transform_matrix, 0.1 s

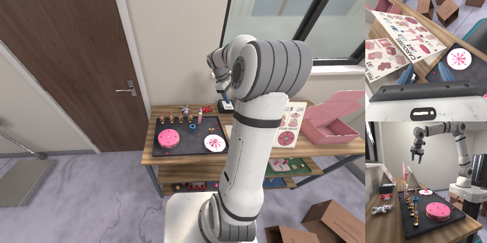R 564 -141 326, -5 -52 -85, -68 64 -35, 65. Base. Camera 5 147 702, 71 -3 -71, -4 -100 0
matrix: -0.732 -0.679 -0.055 0.564 -0.558 0.643 -0.525 -0.141 0.392 -0.353 -0.850 0.326; gripper: 0.065
base: 0.000 0.000 0.000

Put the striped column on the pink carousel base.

matrix: -0.758 -0.651 -0.054 0.601 -0.604 0.730 -0.319 -0.098 0.247 -0.209 -0.946 0.331
